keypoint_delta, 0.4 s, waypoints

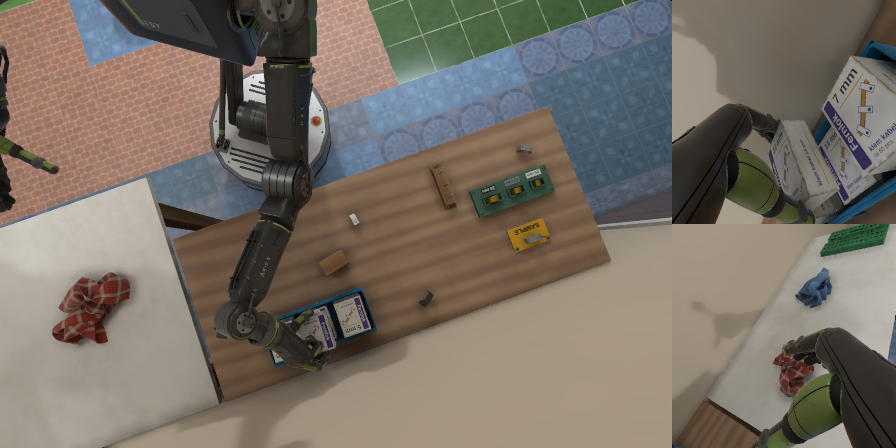R -549 648 113, 53 50 -69, -83 14 -54, 96, tips 15 -12 123, 21 106 124, 4 106 125, -13 107 122, -28 104 102. L -48 864 -191, 59 78 20, -33 0 95, 85, tips 14 4 125, 23 -99 127, 6 -92 125, -10 -43 56, -22 -42 51. Base. Camera 974, 0 100 7, 100 0 0

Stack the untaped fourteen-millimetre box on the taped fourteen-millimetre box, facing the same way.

R501500500500500500500500500 L501540501505499486495499514t499489502i500503501m500509499r500501500l500500500 B500500500
